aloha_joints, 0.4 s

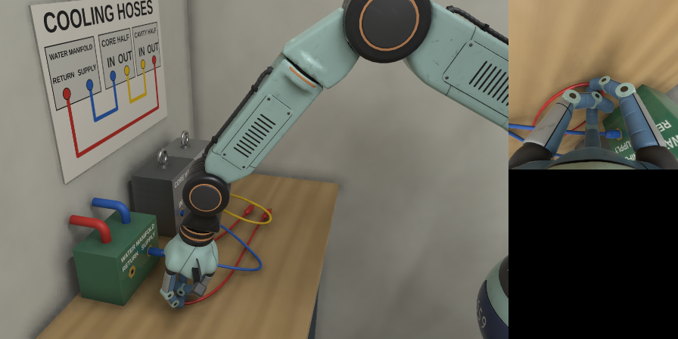R joints 0 47 89 -7 22 16, 603 -12 13, 25 -5 -97, 95 -16 25, 8, tips 0 23 116, 7 -1 144, -6 0 145. Torso joints 280. Base. Camera 401 604 565, 10 -90 -41, -99 -11 0
[0.002, 0.822, 1.547, -0.117, 0.389, 0.272, 0.06, 0.000, 0.023, 0.116, 0.007, -0.001, 0.144, -0.006, 0.000, 0.145, 0.280, 0.000, 0.000, 0.000]

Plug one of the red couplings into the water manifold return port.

[0.039, 0.738, 1.751, 0.045, 0.289, -0.072, 0.10, 0.000, 0.023, 0.113, -0.008, -0.007, 0.135, 0.009, -0.007, 0.136, 0.280, 0.000, 0.000, 0.000]
